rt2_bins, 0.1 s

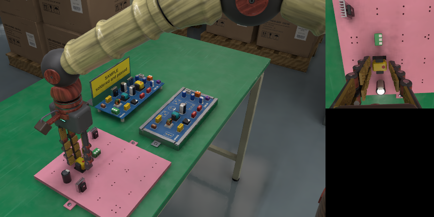R 725 380 46, 0 0 -100, -98 -18 0, 39. Camera 169 679 659, 53 -60 -60, -74 -67 1

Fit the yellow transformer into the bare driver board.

0 128 128 128 128 128 128 202
